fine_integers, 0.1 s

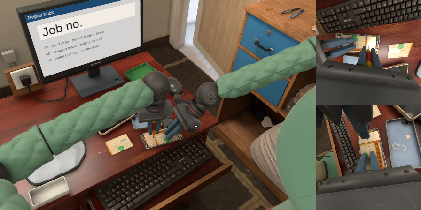R 606 -190 21, 13 66 -74, 98 -18 0, 13. L 623 -136 59, 0 0 -100, 35 94 0, 13. Base. Camera 95 211 824, 58 -40 -71, -53 -85 4
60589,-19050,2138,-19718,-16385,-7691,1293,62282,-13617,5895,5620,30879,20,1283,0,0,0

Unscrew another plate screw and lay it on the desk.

60477,-19075,1589,-19777,-16414,-7574,1300,62349,-13619,5963,13474,28364,10,0,-3,7,-1
